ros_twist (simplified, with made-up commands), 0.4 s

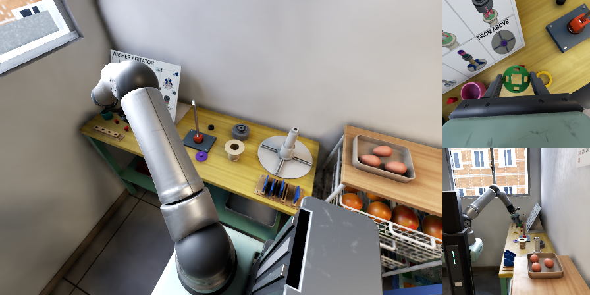R 541 -396 81, -22 -44 -87, -90 44 1, 58. Camera -37 80 712, 25 -58 -77, -92 -40 0

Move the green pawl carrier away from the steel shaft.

twist: {linear: {x: 0.060, y: 0.008, z: -0.130}, angular: {x: 0.01, y: 0.00, z: -0.16}}
gripper: {position: 0.053}
